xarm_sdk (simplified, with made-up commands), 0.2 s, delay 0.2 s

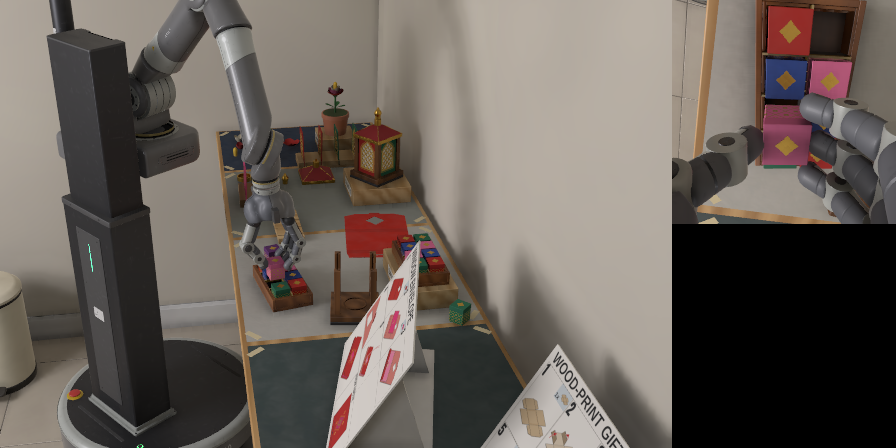R 19 -515 103, 5 -3 -100, 90 -44 6, 32, tips 0 -27 175, 30 20 177, 0 28 179, -30 23 177. Base. Camera -1174 -1859 1087, 65 62 -45, 69 -72 0
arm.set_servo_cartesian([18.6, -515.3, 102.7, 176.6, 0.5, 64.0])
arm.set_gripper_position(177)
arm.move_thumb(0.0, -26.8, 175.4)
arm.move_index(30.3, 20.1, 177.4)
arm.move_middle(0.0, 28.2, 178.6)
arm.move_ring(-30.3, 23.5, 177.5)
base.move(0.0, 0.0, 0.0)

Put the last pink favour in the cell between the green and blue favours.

arm.set_servo_cartesian([18.5, -514.5, 88.2, 175.9, 0.7, 64.1])
arm.set_gripper_position(94)
arm.move_thumb(0.0, -22.2, 174.2)
arm.move_index(30.3, 20.0, 177.5)
arm.move_middle(0.0, 20.7, 176.6)
arm.move_ring(-30.3, 23.8, 177.6)
